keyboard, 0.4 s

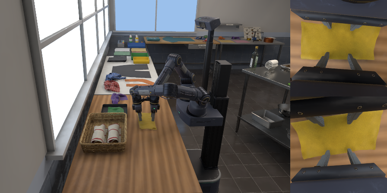R 77 876 1652, -5 100 0, -3 0 100, 57. L -18 873 1648, 18 98 0, 3 0 -100, 61. Base. Camera 905, 1 39 92, 100 -2 0

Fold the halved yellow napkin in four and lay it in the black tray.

R> a2 f13 s3 e1 l2 z7 L> f13 w1 e1 l1 z3
